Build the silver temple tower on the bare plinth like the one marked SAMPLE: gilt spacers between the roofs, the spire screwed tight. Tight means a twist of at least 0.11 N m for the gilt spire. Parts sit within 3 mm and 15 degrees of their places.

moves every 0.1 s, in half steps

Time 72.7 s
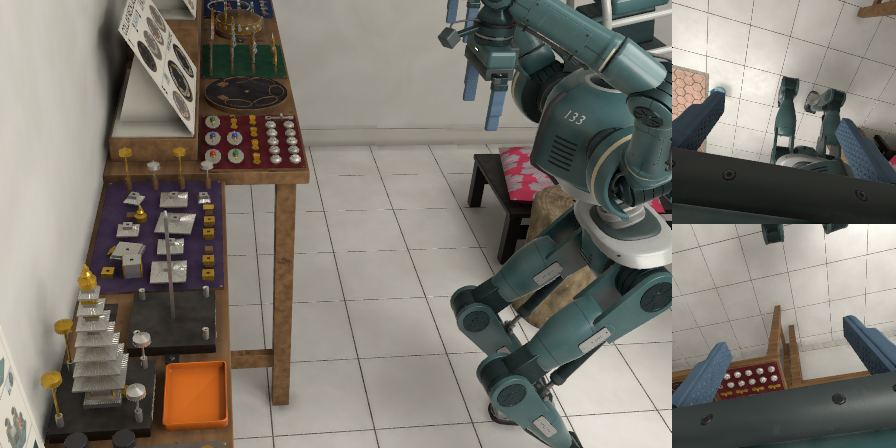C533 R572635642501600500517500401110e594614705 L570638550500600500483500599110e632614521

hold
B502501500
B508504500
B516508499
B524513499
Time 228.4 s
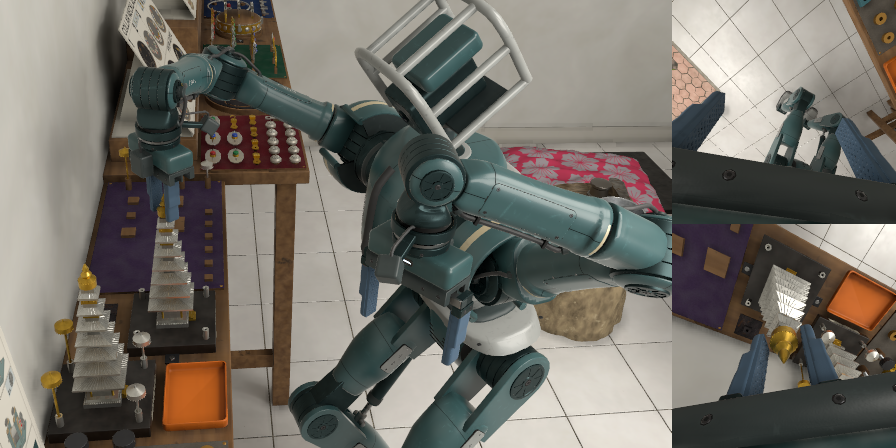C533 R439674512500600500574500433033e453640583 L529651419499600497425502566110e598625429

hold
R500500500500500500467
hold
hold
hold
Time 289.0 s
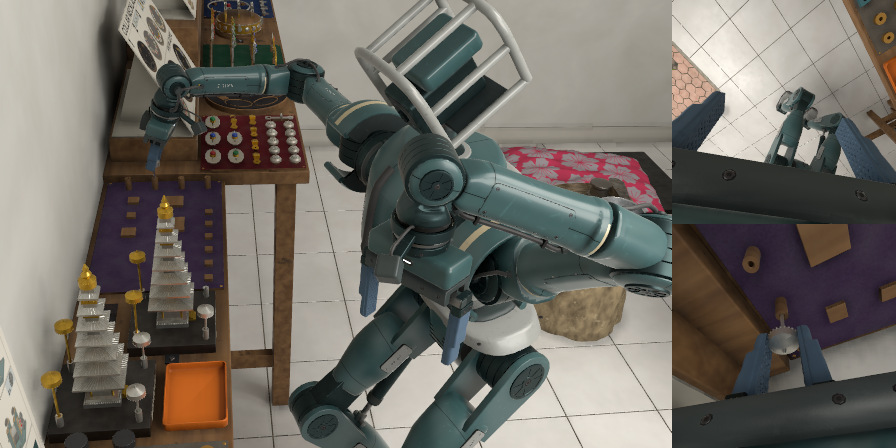C533 R407718629473596502493500400026e491673658 L529651419499600497425502566110e598625429

R502452496
R508460484500494500500
R514472467500488500500
R526484442500484500500
R536490417500484500500
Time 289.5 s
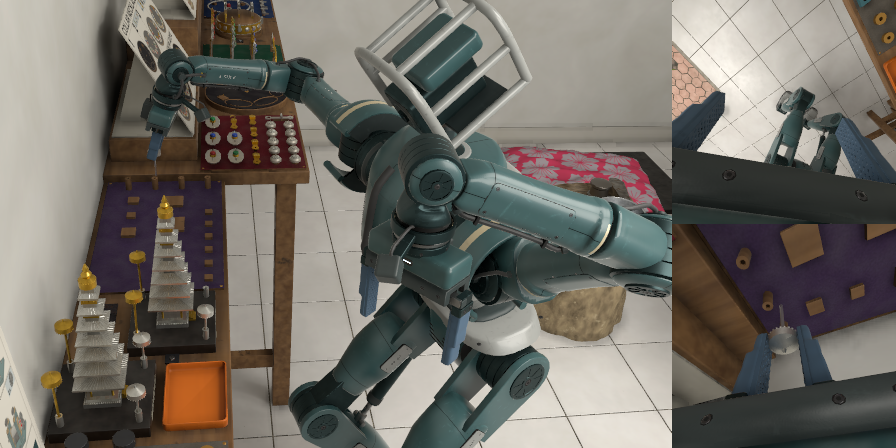C533 R409709624472596500498500400026e490673657 L529651419499600497425502566110e598625429

R543496403501482498500
R545498399501480498500
R545500399498478499500
R545498399498478499500
R545500399500478500500
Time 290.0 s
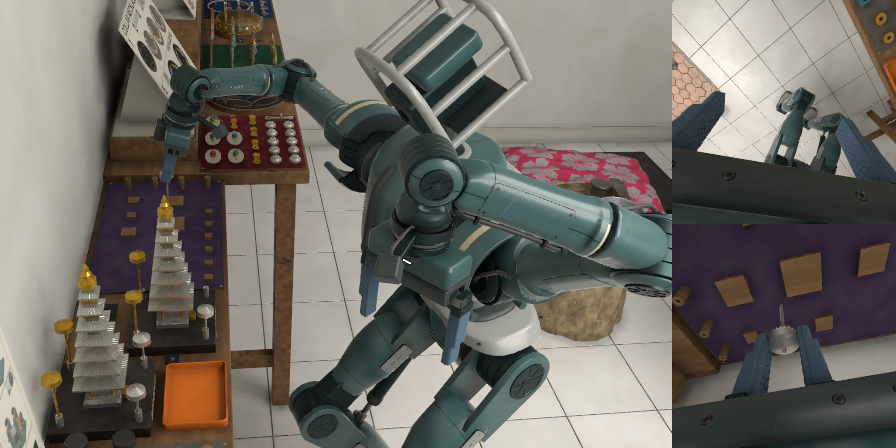C533 R422708596473596495518500402026e485672655 L529650419499600497425502566110e598625429

R546500398500476500500e459490475 Le502500501
R546500398498476499500e455484469
R545496399498478499500
R547500400500478500500
R545500399500478500500
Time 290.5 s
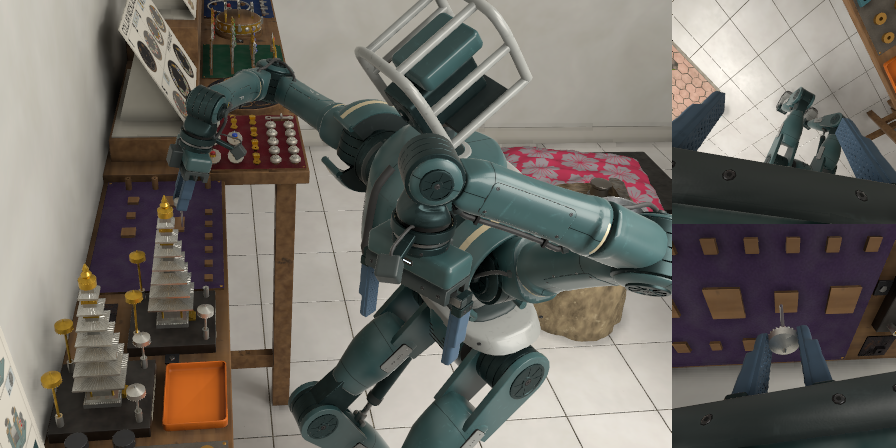C533 R433708572475596490536500407026e472669645 L529650419499600497425502566110e598625429

R546498398498476499500e441480438
R546498398498476499500e443474430
R546498398500478500500
R543502399500480500500
R536506404498482499500
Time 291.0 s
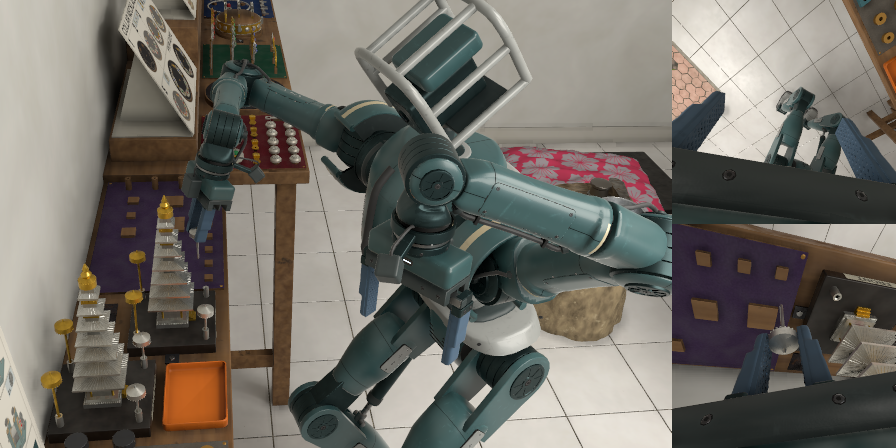C533 R447708542477596486556501417026e456663625 L529650419499600497425502566110e598625429

R528508416497486501500
R517508437
R508506461
R502502483
hold
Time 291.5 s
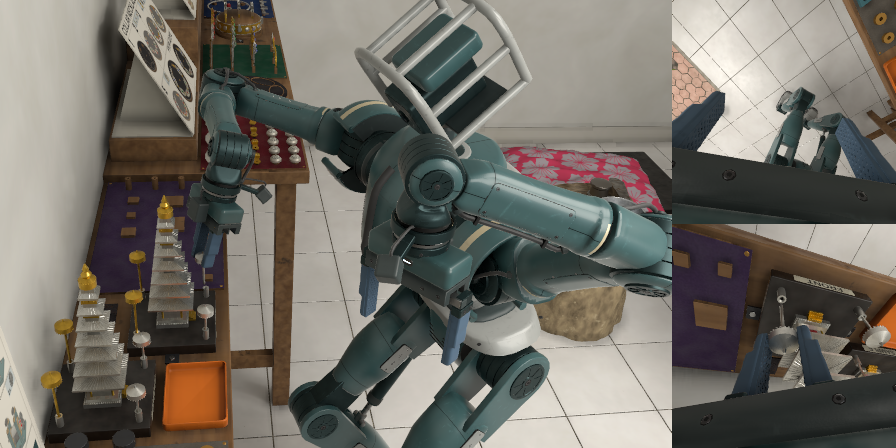C533 R451709528478596483561500421026e450662611 L529651419499600497425502566110e598625429

R500500500500498500500
hold
hold
hold
R502504501
R504510502
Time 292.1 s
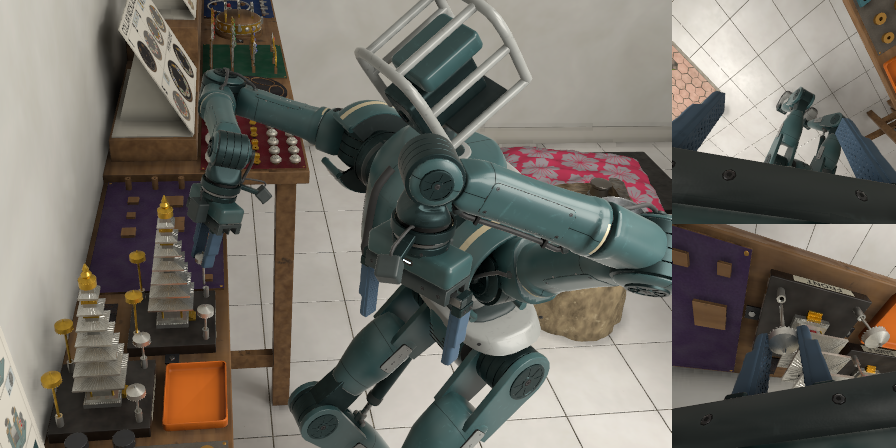C533 R451710528478596483562500421026e450663612 L529651419499600497425502566110e598625429

R504512502
R502512501
R500512500
R500512500
R500512500
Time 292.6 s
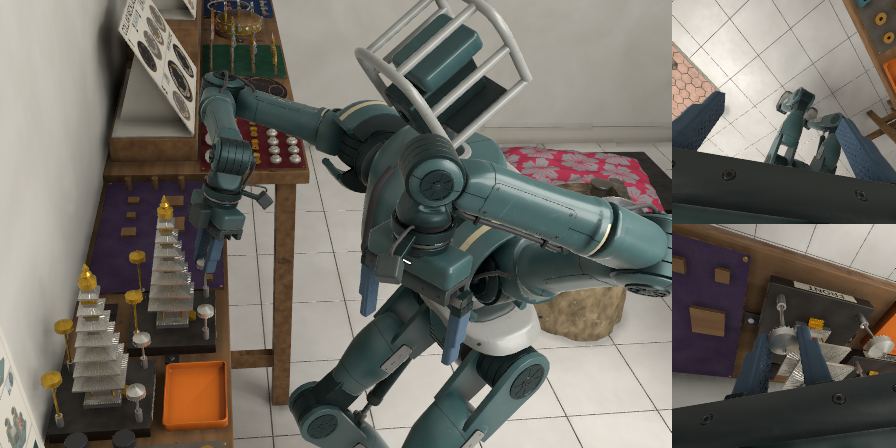C533 R452712528478596483562500421026e450664612 L529651419499600497425502566110e598625429

R500512500
R500512500
R500512500
R500512500
R500510500
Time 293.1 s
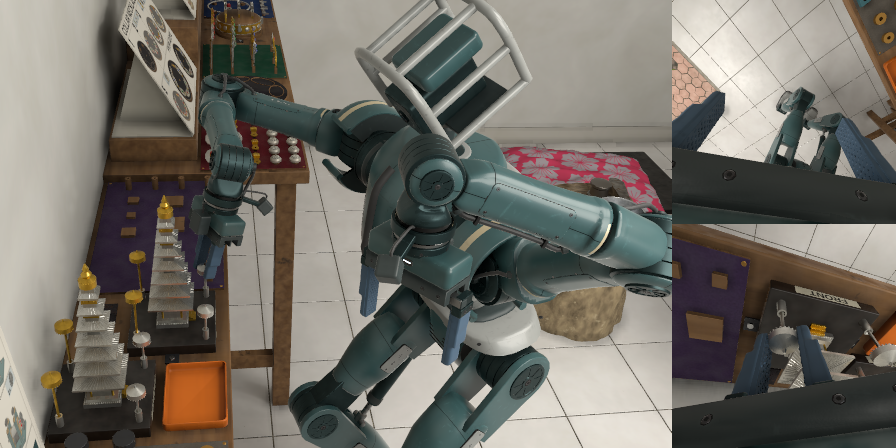C533 R452716528478596483562500421026e450666612 L529651419499600497425502566110e598625429

hold
hold
R498502499500500500514
R498498499500500500511
R500488500
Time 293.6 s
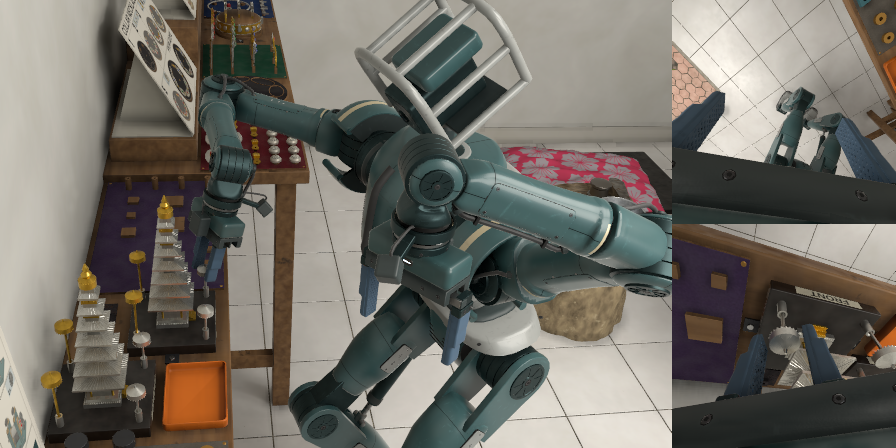C533 R452717528478596483562500421036e450666612 L529651419499600497425502566110e598625429

R502474501
R503462508
R504454520e511472519
R510448543e520474541
R517444564
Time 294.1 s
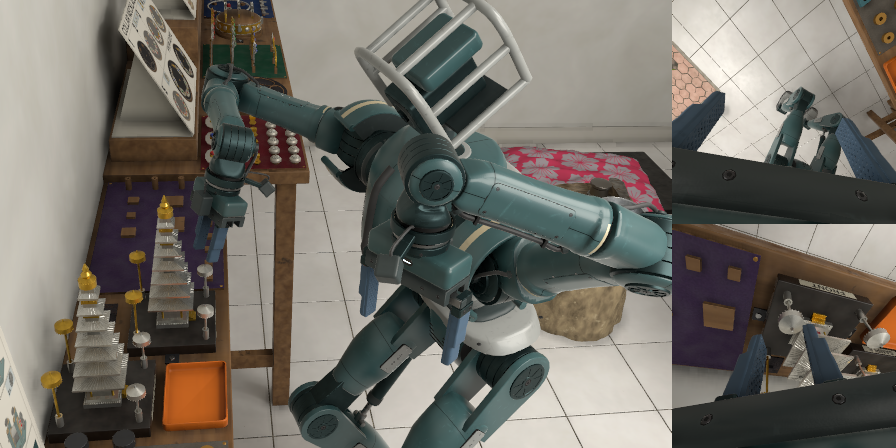C533 R453706533478596483562500421037e452661616 L529651419499600497425502566110e598625429

R521446579
R523448585
R521452579
R518460569
R512472548
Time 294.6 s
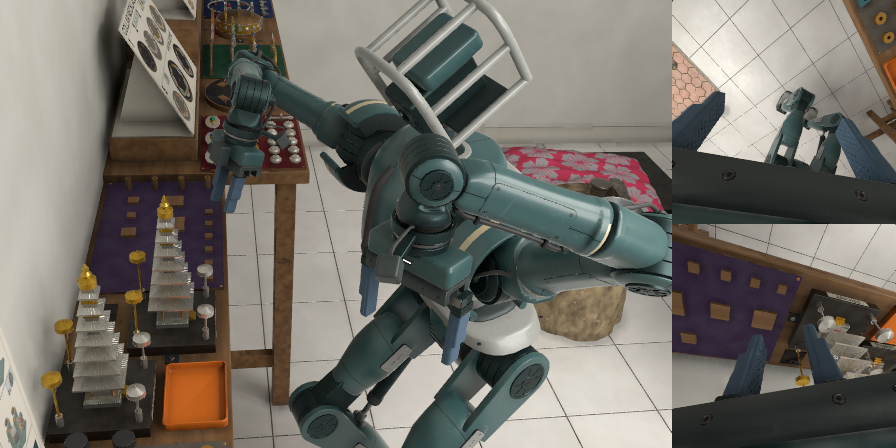C533 R458694551478596482562500421037e463660635 L529651419499600497425502566110e598625429

R509484531
R504492515
hold
hold
hold
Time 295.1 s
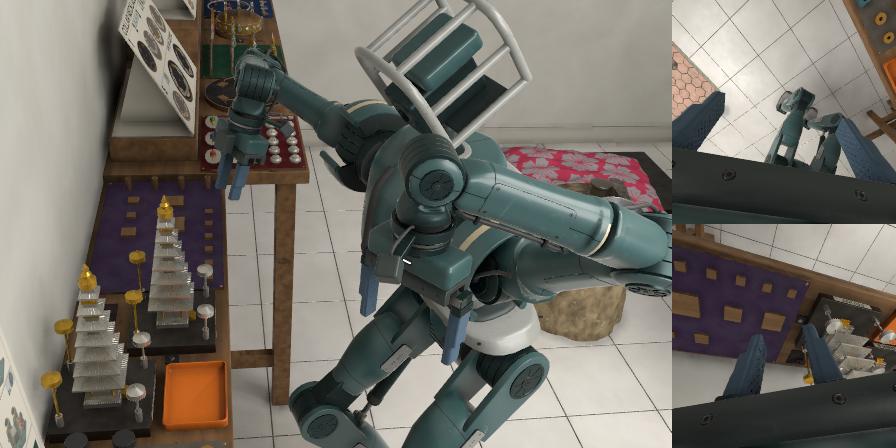C533 R459690557478596483562500421037e466661638 L529651419499600497425502566110e598625429

hold
hold
hold
hold
hold
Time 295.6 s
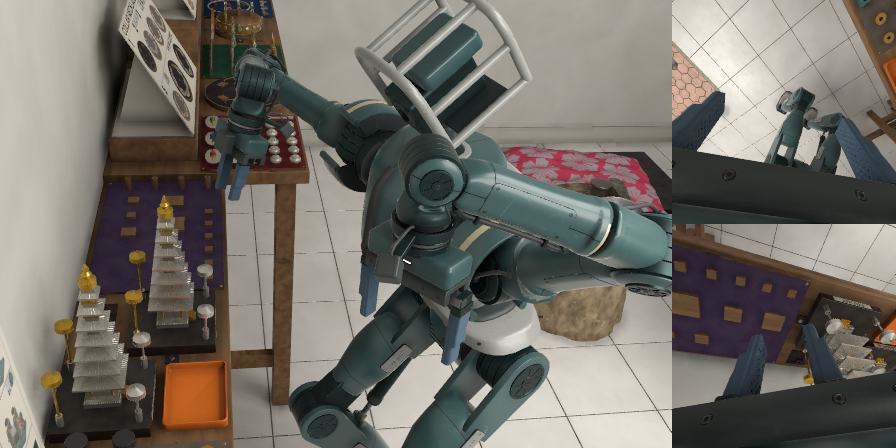C533 R459691557478596483562500421037e466661638 L529651419499600497425502566110e598625429

done
